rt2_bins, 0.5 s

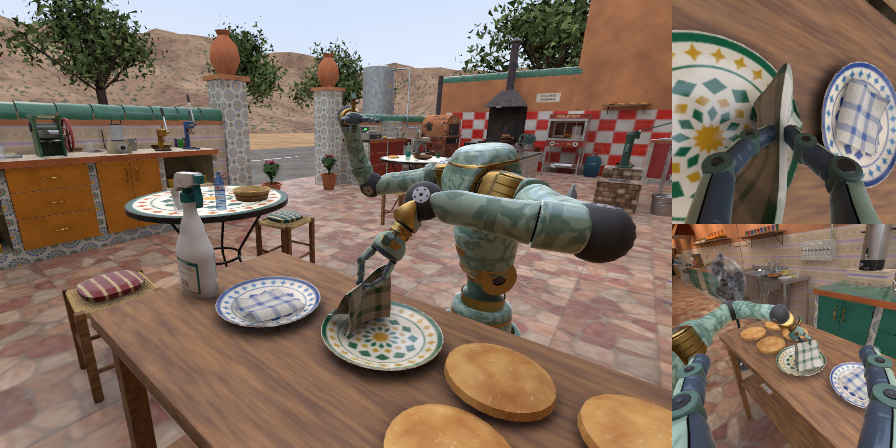R 367 -91 1172, -8 99 -7, 100 8 2, 83, tips 0 -50 96, 0 49 97. L 419 352 906, 61 17 -77, 70 -57 43, 0, tips 0 4 97, 0 -7 98. Camera 509 889 1167, -8 -96 -28, -100 8 0

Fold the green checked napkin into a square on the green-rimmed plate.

0 128 128 128 128 128 128 0 128 128 128 128 128 128 102 149 103 98 93 131 255 128 128 128 128 128 128
